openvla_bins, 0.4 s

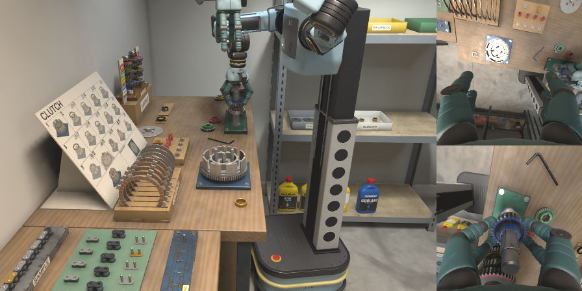R 70 -171 1435, -1 90 43, -97 10 -23, 41, tips 20 -28 129, 19 29 130, -19 30 131, -19 -30 130. L 27 -286 1035, 1 91 42, -11 -42 90, 112, tips 19 66 131, 19 -66 131, -19 -66 131, -19 66 131. Base. Camera 561, 0 -91 -42

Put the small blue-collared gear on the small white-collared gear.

127 125 126 128 128 128 110 130 95 142 126 177 162 126 177 162 126 80 162 128 128 128 128 128 128 255 128 128 128 128 128 128 128 128 128 128 128 128 128 128 128
